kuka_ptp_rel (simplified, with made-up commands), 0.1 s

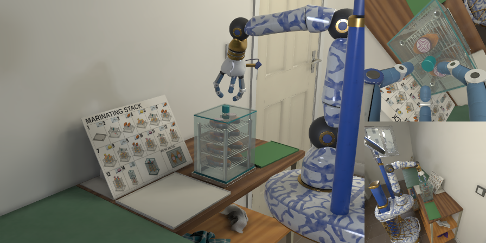R joints -25 -10 -11 110 -16 67 -96, 426 25 319, 27 -16 -95, -38 89 -26, 42, tips 0 -29 147, 25 14 147, -25 15 146. Torso joints 502. Base. Camera -463 1278 704, 63 -71 -30, -75 -66 -1

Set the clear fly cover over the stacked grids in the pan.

PTP_REL {A1 -0.17, A2 -2.62, A3 0.96, A4 0.31, A5 -0.35, A6 2.27, A7 0.60}
GRIP(42.5)
